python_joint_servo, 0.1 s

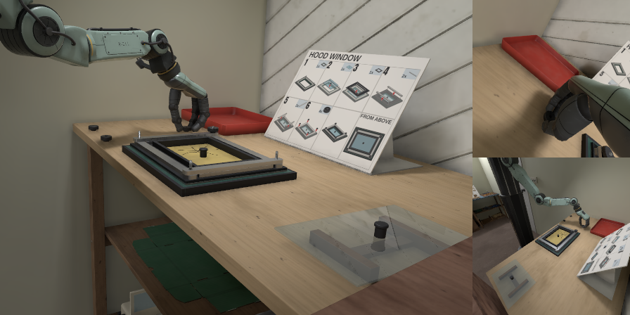R joints -28 30 63 -14 -59 24, 707 311 29, -1 0 -100, 99 13 -1, 21, tips 19 35 148, 27 75 150, 5 74 150, -16 69 145. Torso joints 716. Base. Camera 216 -880 283, 47 84 -26, 88 -48 5
arm.servo_j([-0.495, 0.525, 1.102, -0.249, -1.034, 0.423])
arm.gripper.move(0.021)
arm.move_thumb(0.019, 0.035, 0.148)
arm.move_index(0.027, 0.075, 0.150)
arm.move_middle(0.005, 0.074, 0.150)
arm.move_ring(-0.016, 0.069, 0.145)
torso.move(0.716)
base.move(0.000, 0.000, 0.000)

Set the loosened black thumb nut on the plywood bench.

arm.servo_j([-0.494, 0.522, 1.073, -0.253, -0.995, 0.433])
arm.gripper.move(0.006)
arm.move_thumb(0.021, 0.043, 0.147)
arm.move_index(0.027, 0.067, 0.147)
arm.move_middle(0.005, 0.073, 0.149)
